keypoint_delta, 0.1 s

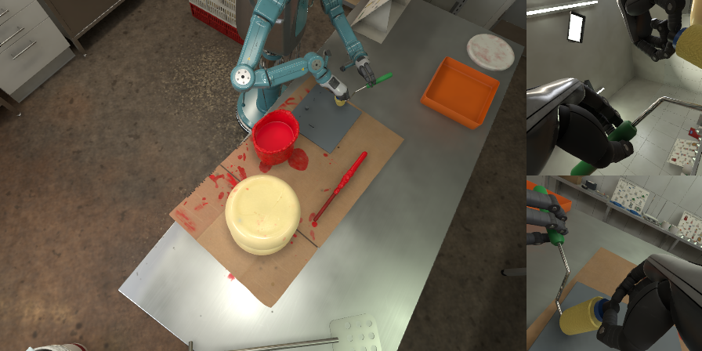R 368 1047 781, 30 94 15, 72 -12 -69, 5, tips 18 32 107, 18 60 109, 6 45 63. L 510 1023 837, 43 26 -86, 32 85 42, 16, tips 16 -29 124, 21 -59 125, 4 -60 125. Base. Camera 1160, 3 93 36, 100 -4 0

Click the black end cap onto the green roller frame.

R501504501504499498496500505t501513493i503485492m500500500 L500500500495488493505513506t503478493i499513495m500506498 B500500500
